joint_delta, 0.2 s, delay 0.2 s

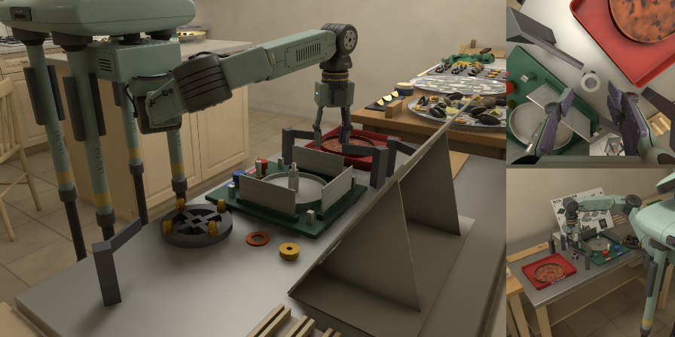R joints 26 111 -77 103 -67 97 -58, 633 225 97, 0 -1 -100, 66 75 -1, 55. Torso joints 553. Base. Camera 1114 -643 445, -60 70 -40, 76 64 -2

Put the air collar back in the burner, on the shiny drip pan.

R505474472528471469509500 B500500500
